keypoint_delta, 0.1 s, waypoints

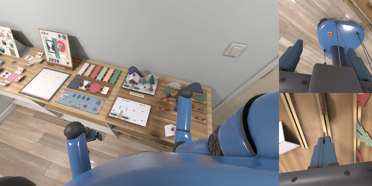R 271 800 370, 0 100 1, 29 -1 96, 2. L -286 743 141, 1 100 0, 98 0 22, 94. Base. Camera 898, 0 84 54, 100 0 0

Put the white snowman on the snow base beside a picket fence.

R421471483498500502495501493 L501500500498501500498500500 B499500500
